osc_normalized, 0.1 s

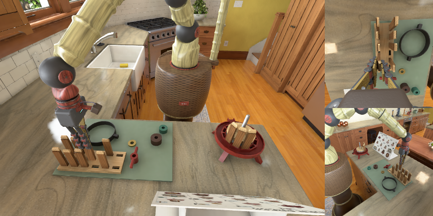R 638 -411 178, 1 -1 -100, -100 3 -1, 10. Base. Camera 1028 -127 653, -79 -1 -62, -2 100 1

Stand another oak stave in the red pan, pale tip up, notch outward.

[0.000, 0.013, 0.169, 0.000, 0.000, 0.000, 1.00, 0.000, 0.000, 0.000]
